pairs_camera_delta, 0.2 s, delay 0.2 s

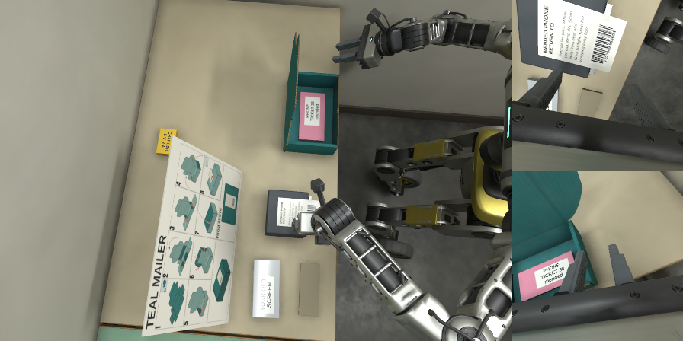R 238 -336 1004, -73 -3 68, 28 -92 26, 32. L 150 148 884, -1 27 96, 100 5 0, 96. Base. Camera 1011, 1 -27 -96

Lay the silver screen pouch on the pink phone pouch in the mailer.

R: position x=+0 y=+0 z=+0 | L: position x=-70 y=+88 z=-6 rotation rx=+0.0 ry=-0.1 rz=-0.5 | base forward=+0 left=+0 turn_left=+0.0
